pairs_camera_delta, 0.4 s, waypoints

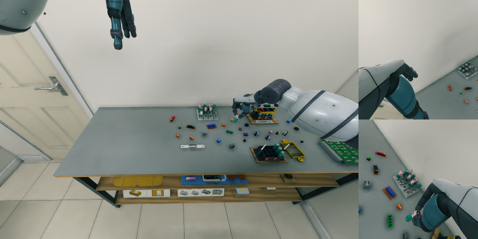R 354 -32 769, 11 67 73, -46 -62 64, 3, tips 21 41 153, 25 74 154, 9 55 79. L -168 -258 399, 0 72 70, 2 70 -72, 119, tips 21 14 152, 30 -130 154, 6 -130 154. Base. Camera 647, 0 -72 -70

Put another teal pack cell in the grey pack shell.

R: position x=+99 y=+67 z=-91 rotation rx=-0.5 ry=+11.9 rz=+12.0 grip=-3 thumb thumb_x=+2 thumb_y=+14 thumb_z=-4 index index_x=+2 index_y=-15 index_z=-5 middle middle_x=+0 middle_y=+0 middle_z=+0 | L: position x=+0 y=+0 z=+0 rotation rx=+0.0 ry=-0.1 rz=+0.0 | base forward=+0 left=+0 turn_left=+0.0
